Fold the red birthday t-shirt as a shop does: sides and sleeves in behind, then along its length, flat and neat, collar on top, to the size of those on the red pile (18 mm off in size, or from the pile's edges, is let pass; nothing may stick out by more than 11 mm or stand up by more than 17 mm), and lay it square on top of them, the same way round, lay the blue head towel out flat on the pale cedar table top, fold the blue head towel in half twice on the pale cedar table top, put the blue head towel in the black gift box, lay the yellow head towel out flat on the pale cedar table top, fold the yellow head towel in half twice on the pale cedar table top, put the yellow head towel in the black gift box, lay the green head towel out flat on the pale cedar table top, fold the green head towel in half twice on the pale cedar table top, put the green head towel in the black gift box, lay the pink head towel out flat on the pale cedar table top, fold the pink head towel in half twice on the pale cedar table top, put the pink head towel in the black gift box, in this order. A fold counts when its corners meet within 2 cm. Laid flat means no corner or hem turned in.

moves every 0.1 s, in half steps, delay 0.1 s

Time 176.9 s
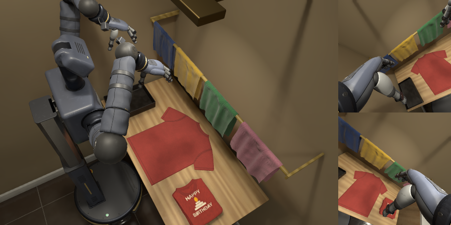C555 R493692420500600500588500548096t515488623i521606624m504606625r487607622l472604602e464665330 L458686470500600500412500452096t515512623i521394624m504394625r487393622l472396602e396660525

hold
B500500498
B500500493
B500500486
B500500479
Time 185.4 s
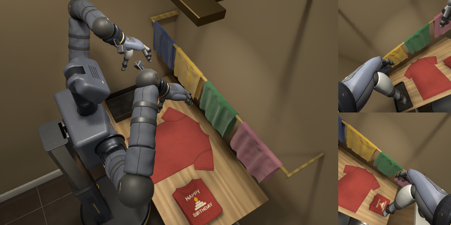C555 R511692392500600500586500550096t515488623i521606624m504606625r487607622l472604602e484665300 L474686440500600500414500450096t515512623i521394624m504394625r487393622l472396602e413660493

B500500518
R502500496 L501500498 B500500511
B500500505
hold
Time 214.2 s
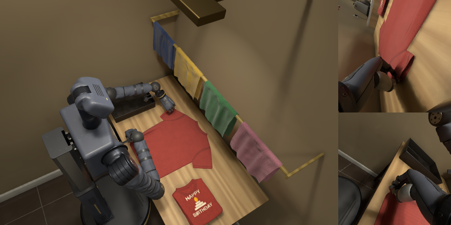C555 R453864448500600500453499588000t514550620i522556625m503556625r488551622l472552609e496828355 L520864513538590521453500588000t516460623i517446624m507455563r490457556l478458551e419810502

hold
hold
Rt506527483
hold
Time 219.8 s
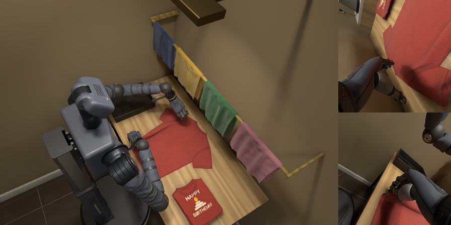C555 R457855442490598518454479586000t513551620i522555626m501556626r488549622l472551609e501825340 L531838492528589537454479586096t515511623i521394624m504394625r487394622l472397602e433803503

L491500515495500502500t500497501i500504501m500504500r500504500l500502502
L489502519492500503500t500494501i500502500m500501500
L486504520490498502500t500486502i500505501m500503500r500505500l500502502
L486506520490498502500t500496501i500502500m500501500l500502501
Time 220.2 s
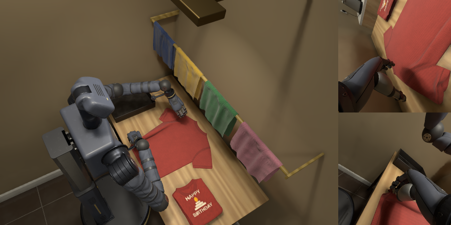C555 R457855442490598518454479586000t513551620i522555626m501556626r488549622l472551609e501825340 L529838495526591531454484587089t515503625i521400625m504398625r487399622l472399604e431803505

L486508520492500503500t500488501i500508501m500506500r500505500l500504502
L486510520491500505500t500502499i500502500m500504500r500503500
Ri497476488 L487512518491500505500i500503499m500505500r500504500l500503501
L489512519492498503500t500503498i500502499m500505500r500504500l500502501
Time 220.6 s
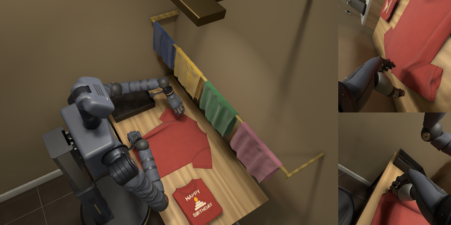C555 R457855442490598518454479586000t513551620i522555626m501557626r488549622l472551609e501825340 L526840499523594525454488588080t515499625i521405626m504403625r488404622l473405607e429803506

L489512519492498503500t500499499m500505500r500504500l500503501
L487514518490500502500t500496500i500504500m500505500r500504500
L487516518490500502500t500490501i500507501r500506500l500503501
L487516518492500503500t501476499i500514500m500507499
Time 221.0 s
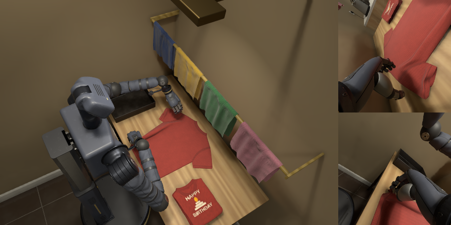C555 R457855442490598518454479586000t513552620i522555626m501557626r488549622l472551609e501825340 L523843502522596519453493588073t515497624i521409625m504409625r488408622l473408608e428803506

L487516518491498505500t500497500i500505500m500505500r500504500l500505501
L488516516491498505500t499503499i500499499m500501500r500503500
L488516516492500503500t499506500i500500499m500505501r500505500l500505500
L488518516492500503500i500502500
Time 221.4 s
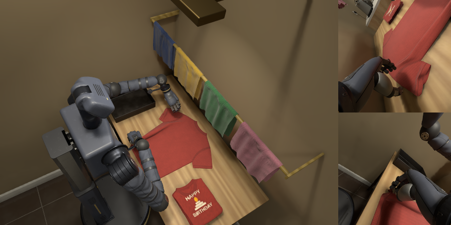C555 R457855442490598518454479586000t513552620i522555626m501557626r488549622l472551609e501825340 L520847506519597513453498588060t515490624i521415625m504414625r488415622l473414609e427803506

L488520516492500503500t500496500i500505500r500504500l500504500
L489522515494500504500t500499500i500501501m499500500r500504500
L490524513496500505500t501489499i500506500m500502499r500506500l500505500
L490528513496500505500t500497500i500504500m500505500r500504500
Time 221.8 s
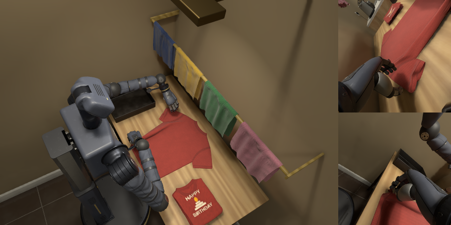C555 R457855442490598518454479586000t513552620i522555626m501557626r488549622l472551609e501825340 L518852510516598508453501588052t515486624i521420626m504418625r488420622l473419609e427803506

L490528513496500503500t500496500i500505500m500505500r500505500l500504500
L490526511496500503500t499499500i500503500m500505500
L491524509t500495500i500503500m500501500r500503500l500502500
L495518506499500502500t501481496i500510498m500504499
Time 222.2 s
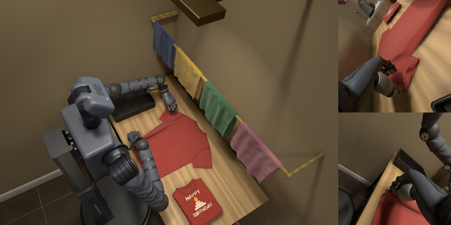C555 R457855442490598518454479586000t513552620i522555626m501557626r488549622l472551609e501825340 L516857512515599505453502588042t515482624i521425625m504424625r488425622l473422609e428804505

L496512505499500502500t500495500i500504500m500502500l500501500
Lt501486497i500508499m500507499
L500502500t499510502i500495501m500501501
hold
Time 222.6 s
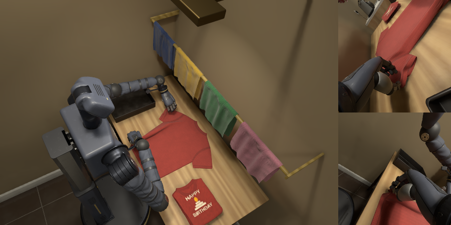C555 R457855442490598518454479586000t513552620i522555626m501557626r488549622l472551609e501825340 L515859513514599505453502588023t516469623i521432625m504429625r488426622l472424609e428804505

hold
L500502500m500499500
L500504500
L500508500
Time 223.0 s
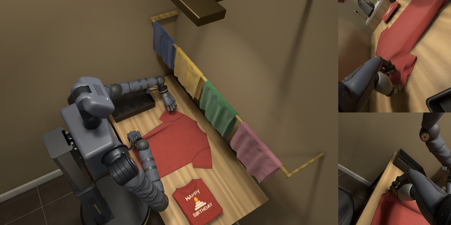C555 R457855442490598518454479586000t513552620i522555626m501557626r488549622l472551609e501825340 L515860513514599505453502588038t515480625i521426625m504427626r488426622l472424609e428804505

L500512500
L500514500499500502500
L502512501
L503508499
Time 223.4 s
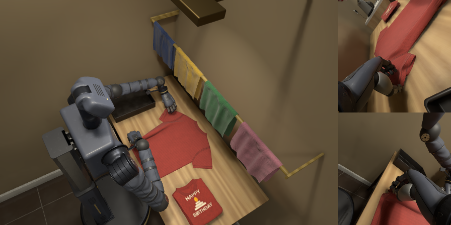C555 R457855442490598518454479586000t513552620i522555626m501557626r488549622l472551609e501825340 L515862513513599504453502588038t515480625i521426625m504427626r488426622l472424609e429805504

L500508500
hold
hold
hold
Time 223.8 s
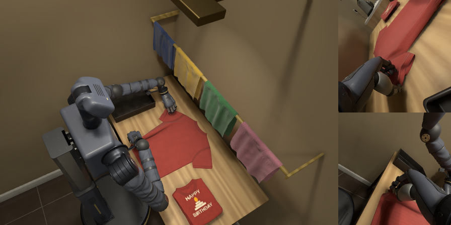C555 R457855442490598518454479586000t513552620i522555626m501557626r488549622l472551609e501825340 L515863513513599504453502588038t515480625i521426625m504427626r488426622l472424609e430805503

hold
L501502498
L500504500
L500504500
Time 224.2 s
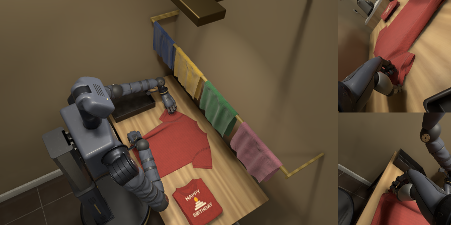C555 R457855442490598518454479586000t513552620i522555626m501557626r488549622l472551609e501825340 L515864513513599504453502588038t515480625i521426625m504427626r488426622l472424609e430805503

L500502500
L500504500
hold
L500504500
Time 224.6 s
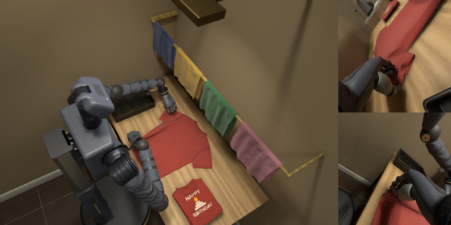C555 R457855442490598518454479586000t513552620i522555626m501557626r488549622l472551609e501825340 L515864513513599504453502588038t515480625i521426625m504427626r488426622l472424609e430805503

L500506500
L500506500500500500500
Lt501499500
hold
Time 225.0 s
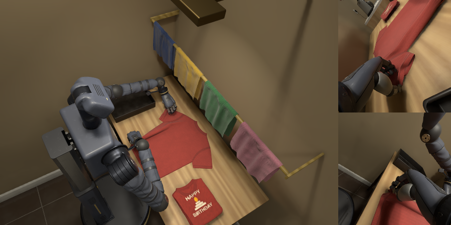C555 R457855442490598518454479586000t513552620i522555626m501557626r488549622l472551609e501825340 L516864513513599504453503588039t515480625i521427625m504427626r488426622l472424609e430805503

L500508500
hold
hold
Lt501496499i500501500m500501499r500506500l500507500
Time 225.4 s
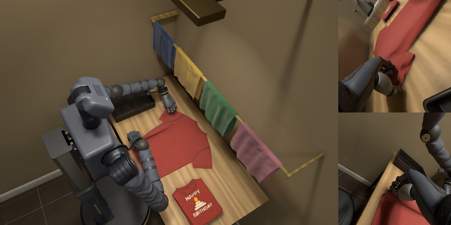C555 R457855442490598518454479586000t513552620i522555626m501557626r488549622l472551609e501825340 L516864513513599504453503588039t515480625i521427625m504427626r488426622l472424609e430805503

L501506498t501489498i500505499m500503499
L502506496t501483497i500508499m500505499l500505500
L502506496t501485497i500508499r500502500
L499506497t501489497i500507499m500505499r500503500l500502500
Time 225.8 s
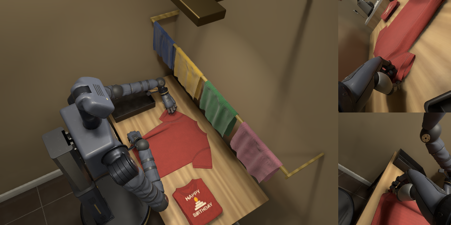C555 R457855442490598518454479586000t513552620i522555626m501557626r488549622l472551609e501825340 L516864512513599504453503588019t516466622i521433624m504431624r488432622l472430609e431805503

L499506497t501493498i500506499m500505499r500504500l500504500
Lt500495499i500505499r500504500l500504500
L501506498i500504500m500503500r500503500l500504500
L501506498t500497500i500504500m500503500r500503500
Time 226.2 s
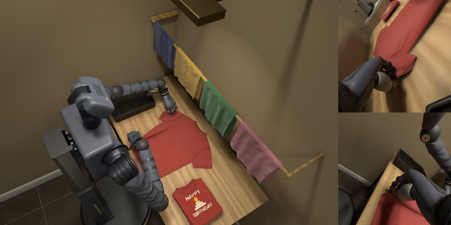C555 R457855442490598518454479586000t513551620i522555626m501557626r488549622l472551609e501825340 L516864511514599504453503588007t517459620i521438623m504436623r488436622l472434609e431805503

L499506497r500503500l500503500
L499508497t500497500i500503500m500503500r500503500l500503500
L501508498t500496499i500503500m500503500r500503500l500503500
Lt500495499i500503500m500503500r500503500l500503500
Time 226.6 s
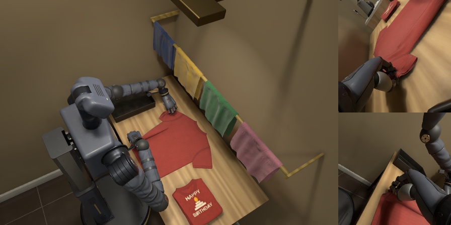C555 R457855442490598518454479586000t513551620i522555626m501557626r488549622l472551609e501825340 L517864510514599504453503588002t516458621i521441623m504439624r488439622l472438609e431805502

L499508497i500503500m500503500
R502500501 L500508496t500494498i500504499r500502500l500502500
Lt500493498i500504499m500503500r500502500l501502500
L500508496i500504499r500502500
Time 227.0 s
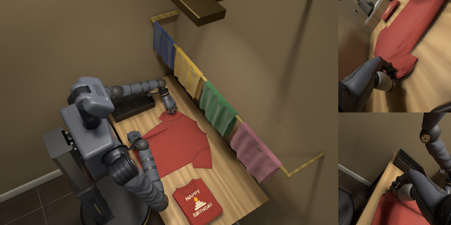C555 R457855442490598518454479586000t513551620i522555626m501557626r488549622l472551609e501825340 L517864510514599504453503588001t516458622i521443623m504442624r488443622l472441609e431806502

L500506496t501492497r500502500l500502500
L500508496t501491497i500505499m500502499
Lr500501500
Lm500502499l500501500
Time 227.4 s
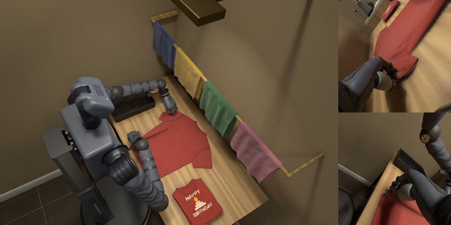C555 R457855442490598518454479586000t513551620i522555626m501557626r488549622l472551609e501825340 L517864509514599504453503588000t516458622i521443624m504443624r488444622l472443609e431806502

Lr500501500
L501506498m500503499
hold
L498508499t501490496i499506498r500501500
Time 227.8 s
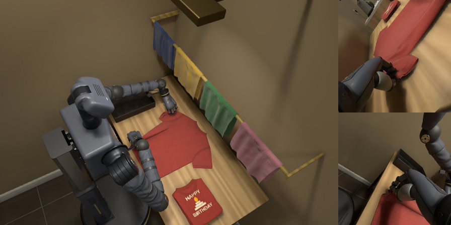C555 R457855442490598518454479586000t513551620i522555626m501557626r488549622l472551609e501825340 L518864509514599504453503588000t516458622i521443624m504444624r488445622l472443609e431806502

Ll500501500
hold
hold
Rt507524485i497478490m504487494 L500500500502500501500
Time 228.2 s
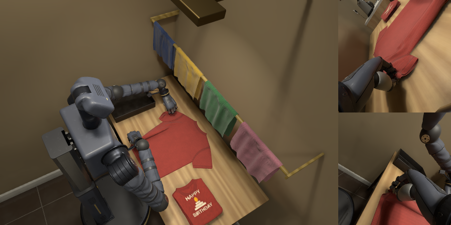C555 R457855442490598518454479586000t513552620i522555626m501557626r488549622l472551609e501825340 L517864509514599504453503588000t516458622i521443624m504444624r488446622l472444609e431806502

Rt506519490i497481492m504488495 L499492497504500500500
Rt505515492i498483493m503489495 L500482496507500499500
Rt504513494i497485494m501490495l500499500 L501470494510500498500t500495499i500504499m500501500
Rt503511495i494487495r500499500 L505462489512500497500t500499500i500502500m500500501
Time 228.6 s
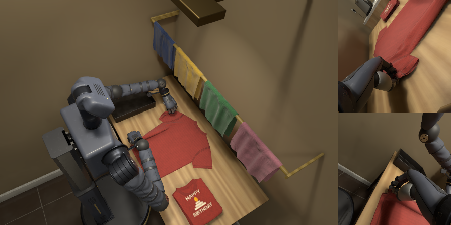C555 R457855442490598518454479586000t515551620i526554626m504557627r488549622l472551609e501825340 L517862509514599508453500588000t516458622i521443624m504444624r488446622l472444609e429806503

Rt503510496i495488495m500490495 L506458487512500497500
Rt503509496 L507458485512500497500r500501500l501501500
Rt504508496 L510460483512500497500t500497499i500503499
Ri497488495 L513462477511500496500m500501499
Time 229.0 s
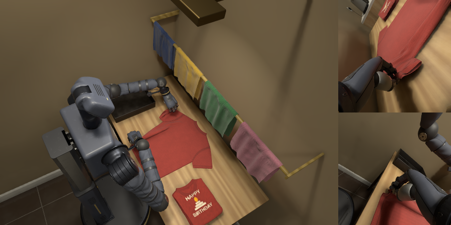C555 R457855442490598518454479586000t513550620i523554626m503557627r487548622l472550609e501825340 L519852506516597518453491588001t516459623i521443625m504443625r488447622l473445609e426805505

Rt504508497m501491496 L514464474511502496500
L515466472511502496500
Rt504507498 L517468468511502496500
R501500498502500501500t504507497 L518472466511502496500
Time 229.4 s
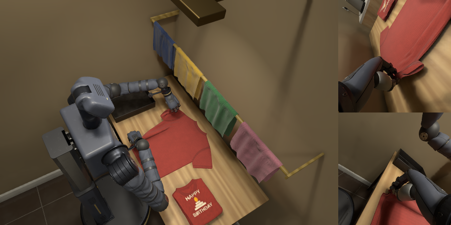C555 R457855442490598518454479586000t512550621i522555626m503557627r488548622l472550609e501825340 L523845500519595526453486587001t516459623i521443625m504444624r488447622l473445609e428804505

L520476467509502495500
R501500498504500502500r500499500 L521478465509500495500
Ri498489496 L522480462511500496500
R501500498504500502500 L522484462511502496500
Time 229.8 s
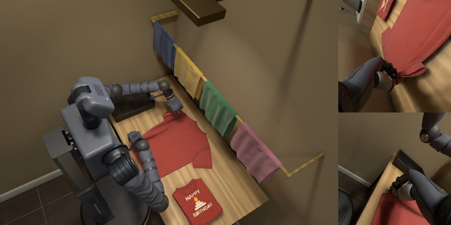C555 R457855442489597520454477586000t512550620i522555626m503557627r487548622l472550609e501825338 L527840493522592533453481586001t516459623i521443625m504444624r488447622l473445609e431804504

R502500496504500502500 L521488459510502498500
R503500493505500503500 L521494459509502500500
R503500493507500503500 L523494460507502499500
R504500491507500503500 L523496460508502497500
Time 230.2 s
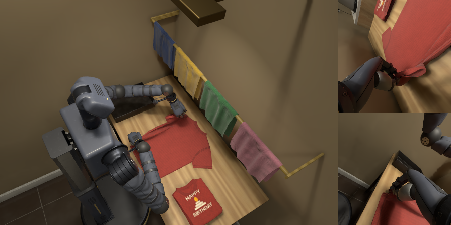C555 R457855441487596524454473585000t512550620i521554626m503557627r487547622l472550609e501824335 L532838485524589538454475586001t516459623i521443625m504444624r488447622l473445609e437803500

R504500491505500503500 L524498458510500498500
R504500491505500503500 L523500460509500500500
R504502491507500503500 L525502461506502501500
R504504491507500503500 L524508463505500503500
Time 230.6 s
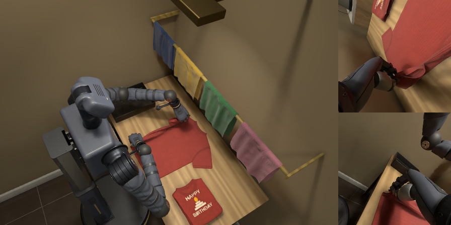C555 R458855440485595528455469584000t512550620i521554626m503557627r487547622l472550609e502823332 L537838477524587543455471584001t516459623i521443625m504444624r488447622l473445609e442803497

R504504491505500503500 L522512462507500503500
R504504491505500503500 L518514466505500503500
R503504493505500504500 L515512472504500502500
R503504495 L512510479504500502500
